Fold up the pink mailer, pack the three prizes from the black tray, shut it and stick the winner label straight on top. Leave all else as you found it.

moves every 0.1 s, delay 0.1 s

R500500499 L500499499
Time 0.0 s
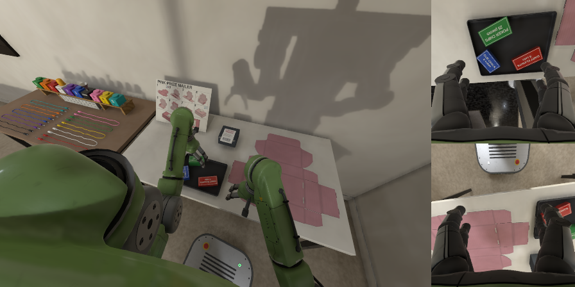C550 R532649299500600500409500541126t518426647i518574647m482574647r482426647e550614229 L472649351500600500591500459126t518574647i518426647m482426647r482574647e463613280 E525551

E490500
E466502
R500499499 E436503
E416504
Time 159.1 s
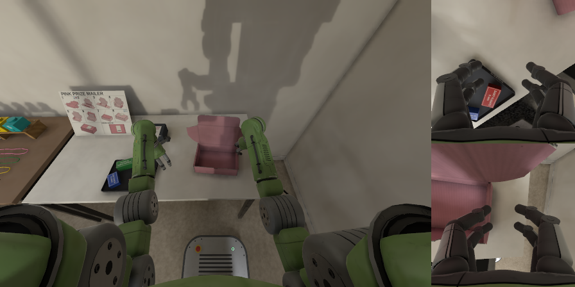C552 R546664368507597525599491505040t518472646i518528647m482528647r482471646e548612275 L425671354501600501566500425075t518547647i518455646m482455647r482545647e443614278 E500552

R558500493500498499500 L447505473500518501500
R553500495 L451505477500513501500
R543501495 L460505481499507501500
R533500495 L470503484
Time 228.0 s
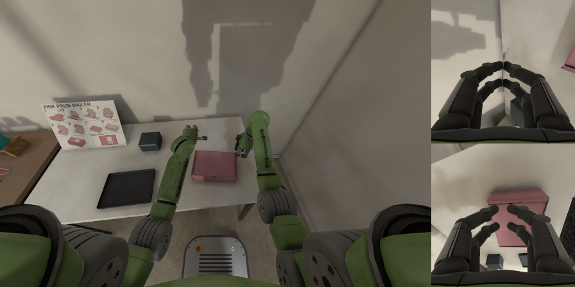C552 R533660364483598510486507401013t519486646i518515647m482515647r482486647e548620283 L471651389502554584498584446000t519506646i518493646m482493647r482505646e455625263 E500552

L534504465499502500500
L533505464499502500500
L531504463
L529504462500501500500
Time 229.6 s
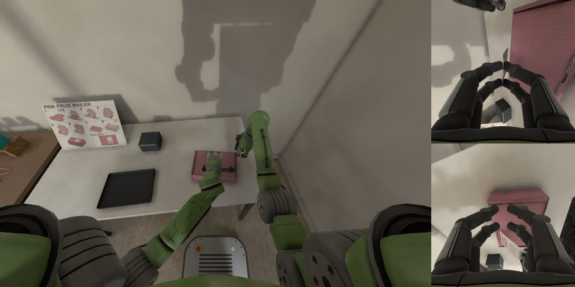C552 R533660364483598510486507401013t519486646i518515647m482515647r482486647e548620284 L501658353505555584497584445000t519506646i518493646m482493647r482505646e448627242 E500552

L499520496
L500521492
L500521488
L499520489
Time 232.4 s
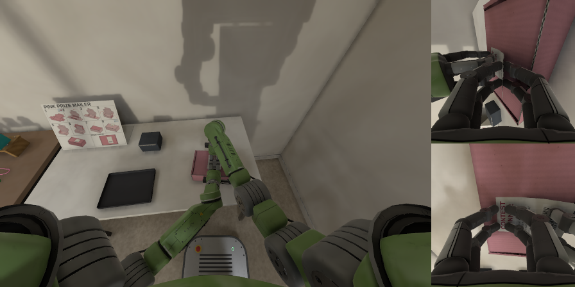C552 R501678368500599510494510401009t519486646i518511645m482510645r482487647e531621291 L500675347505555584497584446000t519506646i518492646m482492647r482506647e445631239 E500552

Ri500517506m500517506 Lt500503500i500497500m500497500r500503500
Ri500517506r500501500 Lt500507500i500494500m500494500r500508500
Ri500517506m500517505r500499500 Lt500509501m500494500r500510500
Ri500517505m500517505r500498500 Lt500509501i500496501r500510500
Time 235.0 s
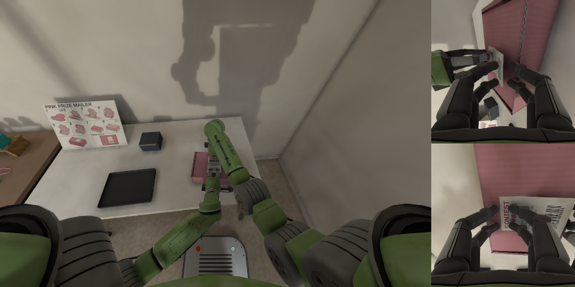C551 R500677368500600509495509401015t519486646i518517648m482518648r482486647e531621294 L500674339505554584497584446015t519515647i518484646m482485647r482516647e439630237 E500552

Ri500499501m500494500 L501504506
Rm500494500
hold
Ri500499501m500497500
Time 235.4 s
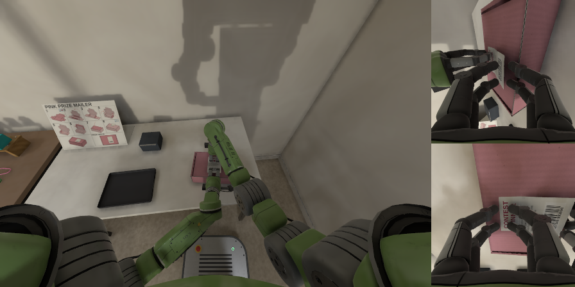C551 R500677368500600509495509401014t519486646i518516647m482514647r482486647e531621293 L500675340505554584497584446015t519515647i518484646m482485647r482515646e440630238 E500552

hold
R504515501i500498502m500499500 L497502499r500502501
R503512500 L490500488
R502510498501499500500m500500501e502504496 L484503480e478499484
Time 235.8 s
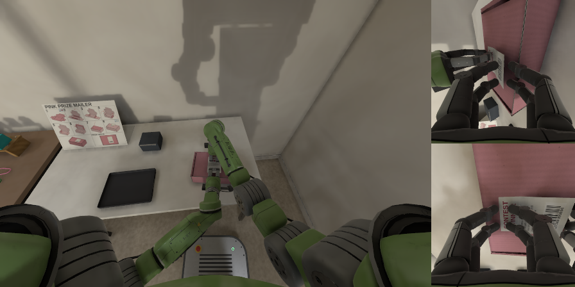C551 R500677368500600509494509401014t519486646i518516646m482512646r482486647e531621293 L499675339505554584497584446015t519515647i518484646m482485647r482515646e439630237 E500552

R502510497i500498502m500501501e502503494 L479512479e476504482
R502510496i500498502m500502501 L479522485r500499500
R502510494m500504501 L483529495
R502510492m500505501 L489529503
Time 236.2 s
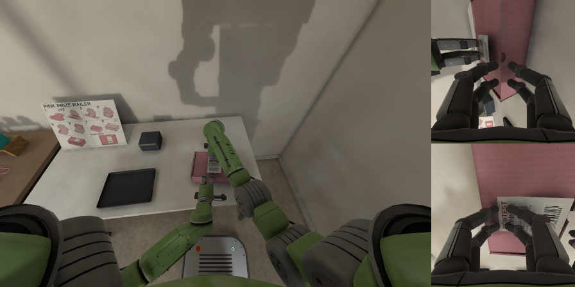C552 R500676366501600510495510401011t519486646i518513646m482510646r482486647e531620291 L491679330505555584497584446015t519515647i518484646m482485647r482516647e430629229 E500552

R502510488i500503503m500507502 L495520508
R501509484i500506503m500508502 L499509508
R501509478i500509504m500509503 L501502505m500499500
R501509476498500500500i500512504m500510503r500502500
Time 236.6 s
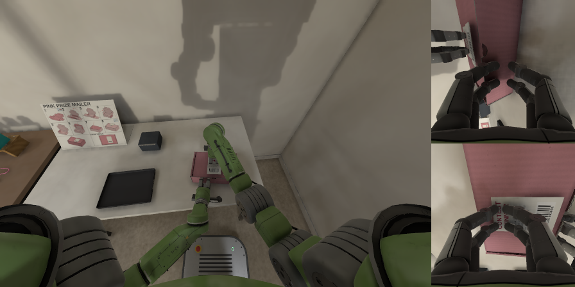C552 R500677362500599511495511401004t519486646i518506645m482510645r482484647e532622286 L488687331505554584497584446013t519515647i518487645m482488646r482515647e432631227 E500552

R501509475i500513504m500510503 Li500497502m500496502
R501510476i500515505m500511504 Li500496502m500495502
R501510477i500516504m500511504 L501501502i500496503m500494502
R501510478i500517504 Li500495503
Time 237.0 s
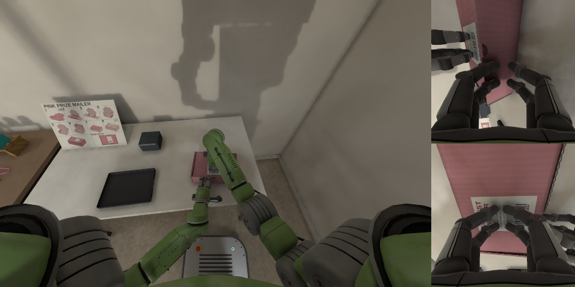C552 R499677353500599511495511401006t519486646i518508645m482511645r482485647e535624279 L488688332505554584497584446013t519515647i518487645m482488646r482515647e432631228 E500552

R502510481i500518504m500512504 Lm500494502
R502509485i500517505 Li500494502m500493502
R502509489i500517505m500513505
R502506494i500517505m500513505 Li500494502
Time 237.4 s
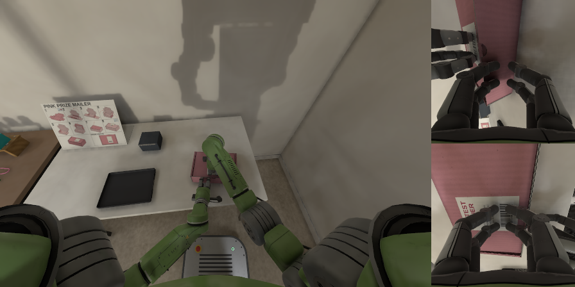C552 R499677347500599511495511401010t519486646i518512645m482512645r482486647e536625274 L488688331505554584497584446013t519515647i518487646m482486646r482515647e432631228 E500552

R502496498m500513505 Li500494502m500493502
R502491501i500515504m500513504 Li500493502
R502493502i500506502m500506501 Lm500494502
R501496500i500491498m500494498
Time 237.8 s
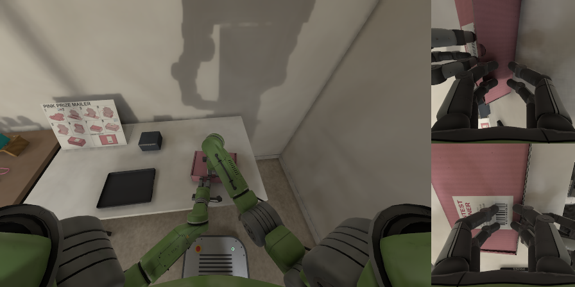C552 R499675345500600509495509401025t519486646i518527650m482524650r482486647e536624273 L488688332505554584497584446016t519515647i518483647m482482647r482515647e432631227 E500552

Ri500487497m500490497 Li500498501m500499501
Ri500489497m500491497 Li500499500
Ri500494498 Lm500501500
Li500501499m500504499
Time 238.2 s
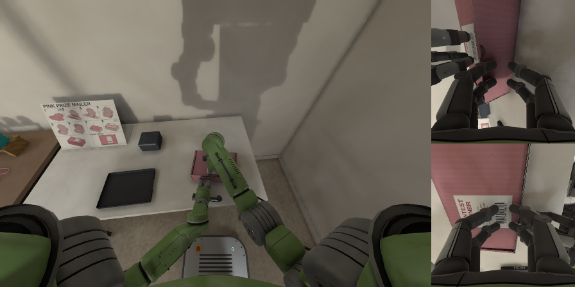C552 R499674345500600509495509401015t519486646i518517648m482517648r482486647e536624273 L488688332505555584497584446018t519515647i518481648m482480648r482515647e432631227 E500552

L500500498i500503499m500504498
L500499496i500503499
hold
hold
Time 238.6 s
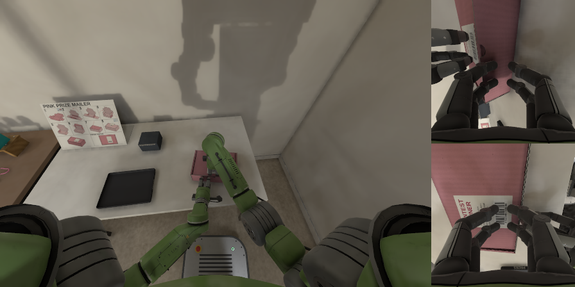C552 R499674345500600509495509401013t519486646i518515647m482515647r482486647e536624273 L488688331505555584497584446016t519516647i518483647m482484647r482515647e432631227 E500552

hold
R504483509500502500500t500495500i500505500m500505500r500494500 L498489494t500505500i500496500m500495500r500505500
R511468517501503501500t500489500i500511500m500510500r500488500 L494479489t500511500i500490500m500490500r500511500
R527470516501503504500t500484500i500516500m500515500r500484500 L487474488498500500500t500515500i500485500m500485500r500516500
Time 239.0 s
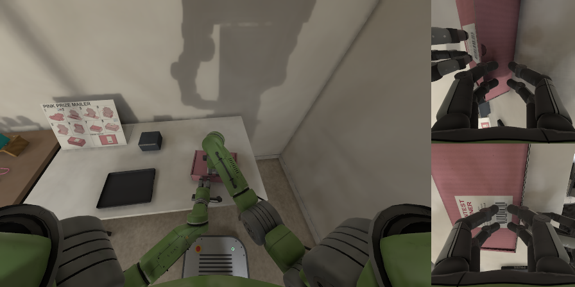C552 R500672347501600509494509401015t519485646i518515647m482516647r482485647e536622274 L487686330505555584497584445017t519516647i518483647m482483646r482516647e431630226 E500552

R544479511501502506500t500483500i500518500m500518500r500482500 L480473489496500500500t500517500i500482500m500482500r500518500
R554483508502502507500t500487500i500514500m500515500r500486500 L476473490495500501500t500512500r500514500
R556484507502502508500 L473476491495500501500t500507500i500492500
R556485507502502508500m500504500 L473478493495500501500
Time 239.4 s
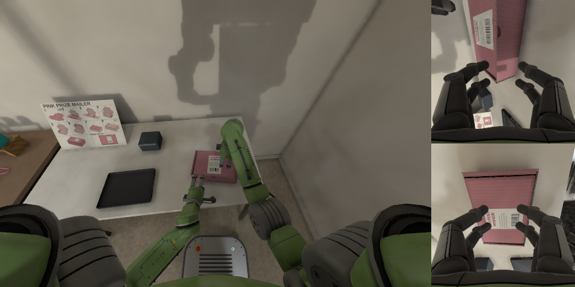C552 R517661353493599511490510401052t519465646i518534647m482534647r482466647e543620275 L479674325505559580496581441054t519535647i518466647m482466646r482534647e427623217 E500552

R554486508502502507500 L475480494495500501500
R549488507502502506500 L478483495495500501500
R542489506502501505500 L482486496496499501500
R535491504501501504500 L485488497497499500500
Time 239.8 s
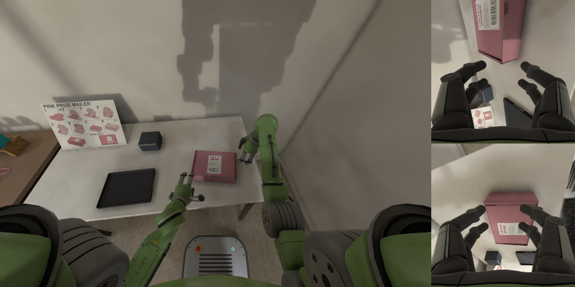C552 R539655357481597515485512402059t519462646i518537647m482538647r482463647e551619275 L468666322505565576496576435059t519538647i518463647m482463646r482538647e432622205 E500552

R526493503501501503500 L487490497497500500500
R514496502 L492494498
hold
R500499499
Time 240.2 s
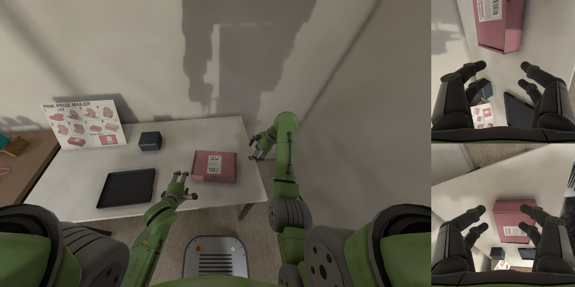C552 R550652358476596516484513402059t519462646i518537647m482538647r482463647e555617276 L463662321504568573496573432059t519538647i518463647m482463646r482538647e439622201 E500552

hold
hold
R500500499
hold
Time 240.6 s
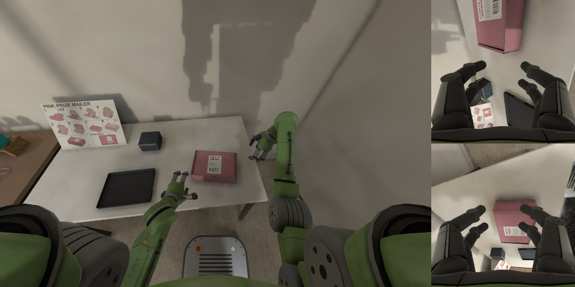C552 R551652358477596516484513402059t519462646i518537647m482538647r482463647e555617276 L463662321504568573496573432059t519538647i518463647m482463646r482538647e439622202 E500552

R500501500
L500500499
hold
hold
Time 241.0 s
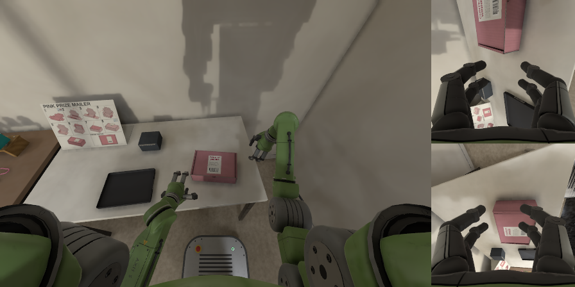C552 R551652359477596516484513402059t519462646i518537647m482538647r482463647e555617276 L463662321504568573496573432059t519538647i518463647m482463646r482538647e439622202 E500552

R500499499
hold
hold
hold
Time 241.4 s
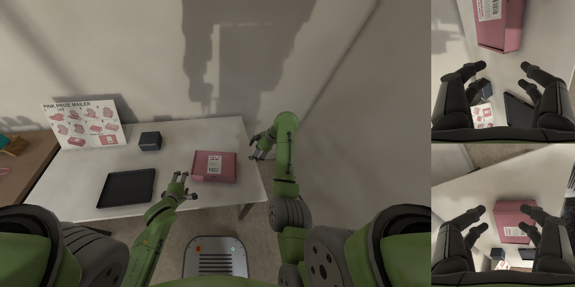C552 R551652359477596516484513402059t519462646i518537647m482538647r482463647e555617276 L463662321504568573496573432059t519538647i518463647m482463646r482538647e439622202 E500552

hold
hold
hold
hold
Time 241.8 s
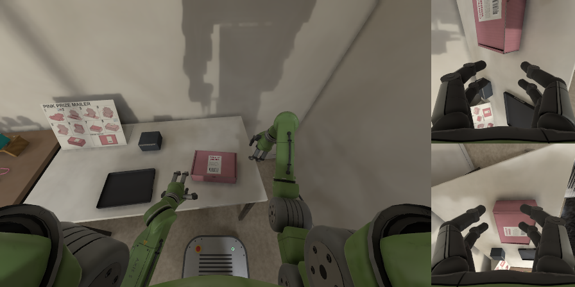C552 R551652359477596516484513402059t519462646i518537647m482538647r482463647e555617276 L463662321504568573496573432059t519538647i518463647m482463646r482538647e439622202 E500552

done
